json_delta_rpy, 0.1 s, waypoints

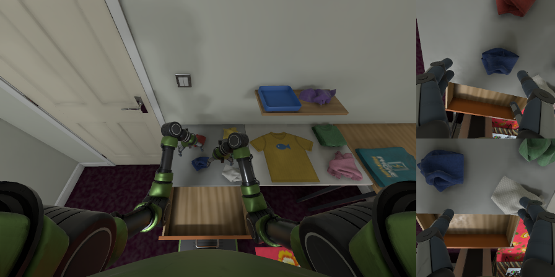R 447 -68 926, -1 -1 -100, 12 -99 1, 117, tips 0 -68 145, 12 66 146, -12 66 147. L 522 101 936, 0 0 -100, 19 -98 0, 116, tips 0 67 146, 12 -65 147, -12 -65 147. Base. Head 0 55. Camera 106 0 1668, 57 0 -82, 0 -100 0

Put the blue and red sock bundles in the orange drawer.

{"right": {"position": {"x": 16.9, "y": 32.2, "z": -5.7}, "rotation": {"roll": 0.3, "pitch": -0.3, "yaw": -1.5}, "thumb": {"thumb_x": 0.0, "thumb_y": -0.6, "thumb_z": -0.2}, "index": {"index_x": 0.0, "index_y": 0.5, "index_z": -0.3}, "middle": {"middle_x": 0.0, "middle_y": 0.5, "middle_z": -0.3}}, "left": {"position": {"x": 69.9, "y": -8.3, "z": -5.9}, "rotation": {"roll": 0.0, "pitch": -0.2, "yaw": 0.0}, "grip": 0.93, "thumb": {"thumb_x": 0.0, "thumb_y": 0.8, "thumb_z": 0.0}, "index": {"index_x": 0.0, "index_y": -1.1, "index_z": -0.1}, "middle": {"middle_x": 0.0, "middle_y": -1.1, "middle_z": -0.1}}, "base": {"forward": -0.5, "left": 0.0, "turn_left": 0.0}, "head": {"pan": -0.3, "tilt": 0.1}}
